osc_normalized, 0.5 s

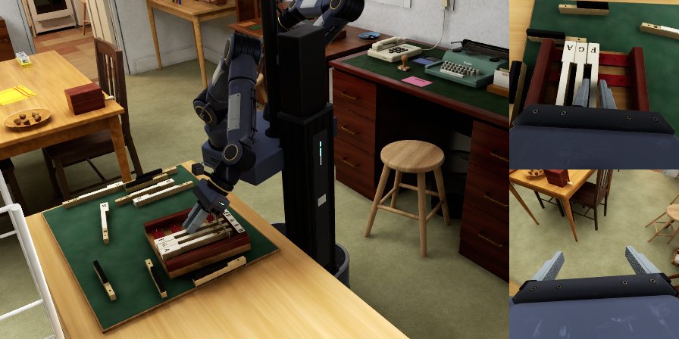R 296 -308 247, 80 14 -59, 23 -97 9, 110. L -265 615 61, 25 67 -70, 93 -36 0, 17. Base. Camera -1220 1289 844, 63 -61 -48, -73 -68 -9

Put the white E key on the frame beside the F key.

[0.000, 0.000, 0.000, 0.000, 0.000, 0.000, -1.00, 0.121, -0.072, 0.226, -0.100, 0.039, 0.016, 0.50, 0.000, 0.000, 0.000]
